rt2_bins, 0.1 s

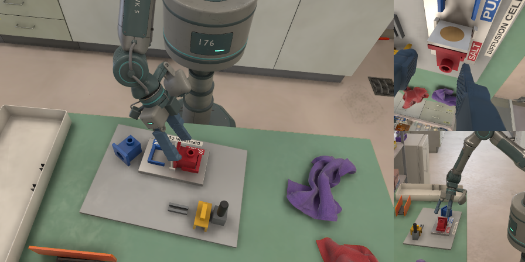R 557 -113 114, 23 49 -84, -93 36 -4, 59. Camera 970 -149 760, -56 9 -83, 6 100 7

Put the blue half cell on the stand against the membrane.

0 128 125 129 131 127 113 88
